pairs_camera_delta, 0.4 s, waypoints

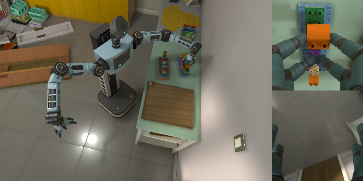R -491 262 1116, -5 48 88, 66 -64 39, 112, tips 19 -66 131, 19 66 131, -19 66 131, -19 -66 131. L 505 -262 1554, -6 48 87, -100 1 -8, 26, tips 19 22 131, 19 -20 131, -19 -8 128, -19 6 128. Base. Camera 1358, 5 -48 -88

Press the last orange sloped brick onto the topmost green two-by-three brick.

R: position x=+0 y=+0 z=+0 | L: position x=+4 y=+6 z=+8 rotation rx=-0.1 ry=+1.1 rz=+1.1 grip=-15 thumb thumb_x=+0 thumb_y=-9 thumb_z=-3 index index_x=+0 index_y=+13 index_z=-5 middle middle_x=+0 middle_y=+3 middle_z=-1 ring ring_x=+0 ring_y=-3 ring_z=-1 | base forward=+0 left=+0 turn_left=+0.0
